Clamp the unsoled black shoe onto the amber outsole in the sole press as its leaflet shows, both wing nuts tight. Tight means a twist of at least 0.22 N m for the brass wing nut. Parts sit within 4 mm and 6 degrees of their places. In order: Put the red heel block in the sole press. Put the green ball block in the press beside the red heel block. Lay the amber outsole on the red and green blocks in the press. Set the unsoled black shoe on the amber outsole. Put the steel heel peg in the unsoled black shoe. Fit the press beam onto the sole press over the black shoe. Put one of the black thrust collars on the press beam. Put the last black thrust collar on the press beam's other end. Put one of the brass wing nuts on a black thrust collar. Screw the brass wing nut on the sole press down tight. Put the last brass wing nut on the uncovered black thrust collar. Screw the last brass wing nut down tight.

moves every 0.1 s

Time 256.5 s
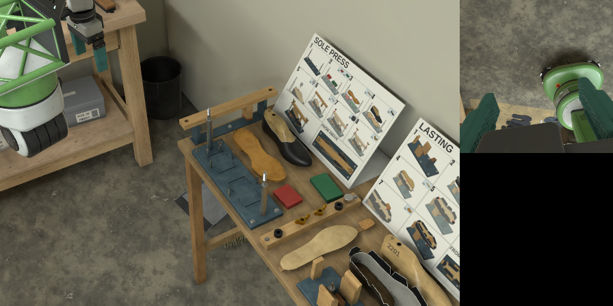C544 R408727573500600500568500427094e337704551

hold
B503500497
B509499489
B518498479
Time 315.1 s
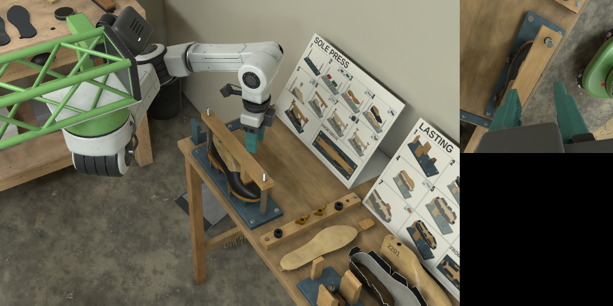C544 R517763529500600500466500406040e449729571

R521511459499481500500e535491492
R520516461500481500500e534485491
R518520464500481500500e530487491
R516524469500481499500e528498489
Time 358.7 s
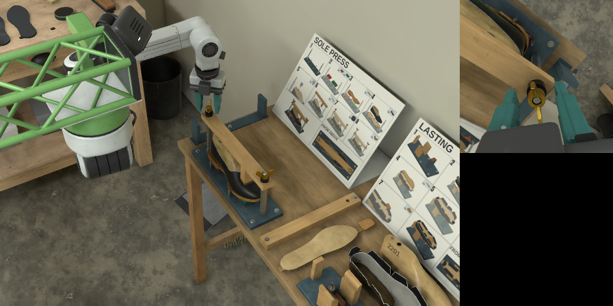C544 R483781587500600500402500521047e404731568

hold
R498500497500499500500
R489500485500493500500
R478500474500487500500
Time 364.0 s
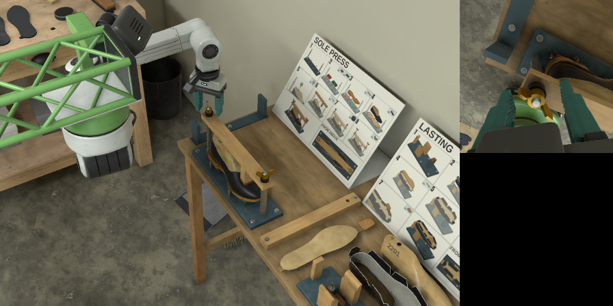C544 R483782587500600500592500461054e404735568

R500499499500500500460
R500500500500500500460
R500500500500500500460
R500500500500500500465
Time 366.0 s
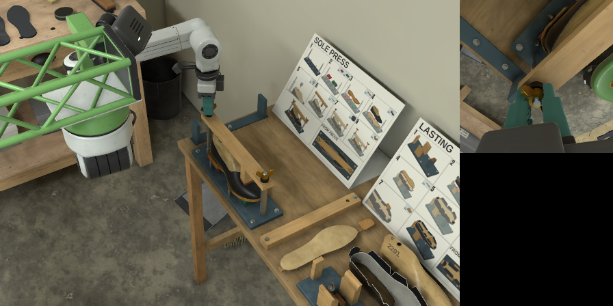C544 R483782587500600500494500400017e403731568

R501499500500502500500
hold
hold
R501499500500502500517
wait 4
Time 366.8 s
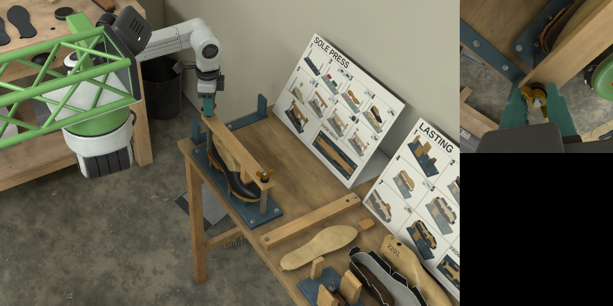C544 R484782587500600500492500400025e404731568

hold
R499492499
R499479499e501501500
R498467497501500500526e504500501
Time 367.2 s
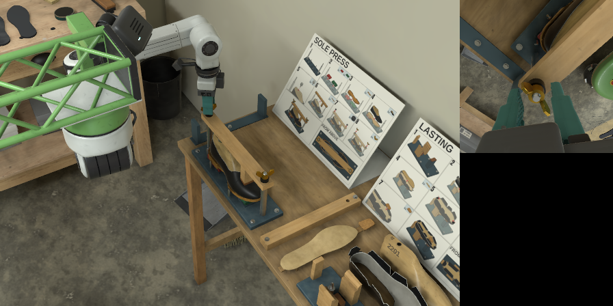C544 R483778587500600500491500400034e404731568

R496459492e504501501
R491457483e499499500
R485460474e493497498
R484468473e493498498
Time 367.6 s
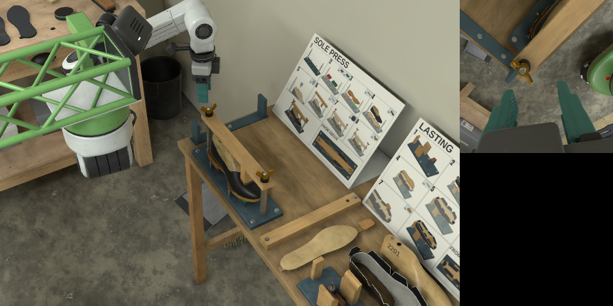C544 R481763582500600501491501400048e403730568

R488478479
R493488487
hold
hold
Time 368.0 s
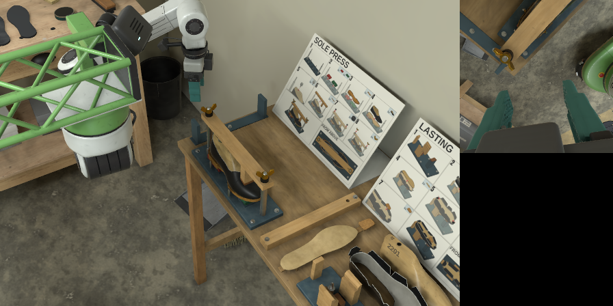C544 R476754574500600501491501400060e401729568

hold
hold
hold
hold
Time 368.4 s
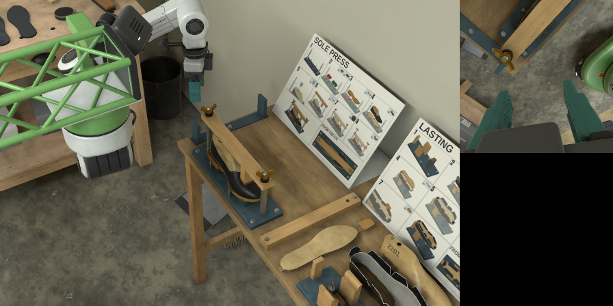C544 R476755574500600501491501400060e401729568

hold
hold
hold
hold
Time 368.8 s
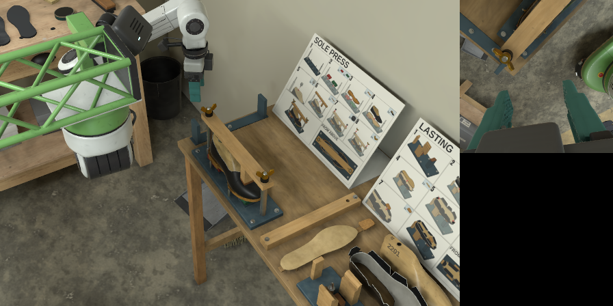C544 R476755574500600501491501400060e401729568

done
